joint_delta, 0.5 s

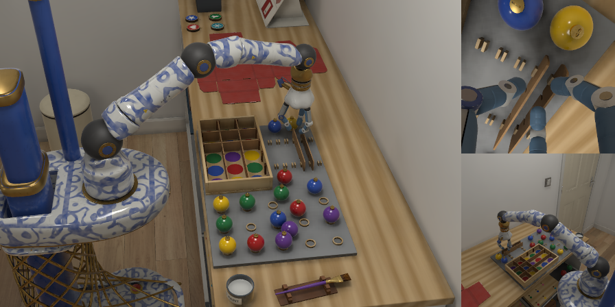R joints -18 52 -5 54 5 74 14, 644 170 79, -1 1 -100, 100 -1 -1, 31, tips 0 -23 147, 20 12 147, -21 12 147. Torso joints 499. Base. Camera 254 -1313 1191, 9 77 -63, 99 -12 0

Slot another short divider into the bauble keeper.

R497500499524495471496490t500505500i496497500m504498500 B500500500
